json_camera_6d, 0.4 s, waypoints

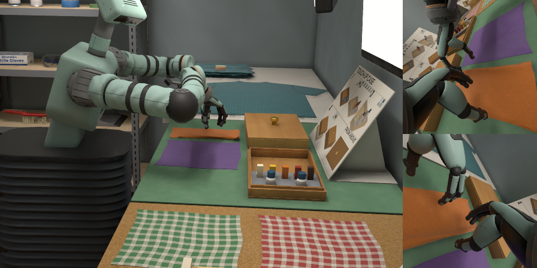R 42 -34 1751, -1 95 31, 82 -17 55, 44, tips 12 11 105, 20 67 105, 6 68 105. L -12 -63 1843, -1 96 30, -67 -23 71, 60, tips 13 -3 105, 20 -76 106, 6 -76 106. Base. Camera 553, 1 -95 -30
{"right": {"position": [0.042, -0.034, 1.751], "rotation": [-0.573, -0.257, 0.778, 0.819, -0.169, 0.548], "gripper": 0.044, "thumb": [0.012, 0.011, 0.105], "index": [0.020, 0.067, 0.105], "middle": [0.006, 0.068, 0.105]}, "left": {"position": [-0.012, -0.063, 1.843], "rotation": [-0.747, 0.187, -0.638, -0.665, -0.228, 0.711], "gripper": 0.060, "thumb": [0.013, -0.003, 0.105], "index": [0.020, -0.076, 0.106], "middle": [0.006, -0.076, 0.106]}, "base": [0.000, 0.000, 0.000]}

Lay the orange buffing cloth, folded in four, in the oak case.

{"right": {"position": [0.012, -0.037, 1.774], "rotation": [-0.288, -0.295, 0.911, 0.958, -0.083, 0.276], "gripper": 0.044, "thumb": [0.012, 0.011, 0.105], "index": [0.020, 0.067, 0.105], "middle": [0.005, 0.067, 0.105]}, "left": {"position": [0.022, -0.063, 1.856], "rotation": [-0.498, 0.254, -0.829, -0.867, -0.157, 0.473], "gripper": 0.060, "thumb": [0.012, -0.003, 0.104], "index": [0.020, -0.075, 0.105], "middle": [0.006, -0.076, 0.106]}, "base": [0.000, 0.000, 0.000]}
